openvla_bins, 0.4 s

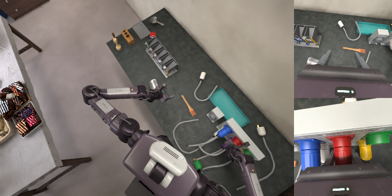R 600 324 1125, 46 1 89, 53 80 -29, 49. L 163 -43 1169, 66 -14 74, 53 78 -32, 74. Base. Camera 1393, -13 -30 -94

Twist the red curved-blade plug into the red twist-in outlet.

125 129 129 158 107 131 90 128 128 128 128 128 128 171 128 128 128
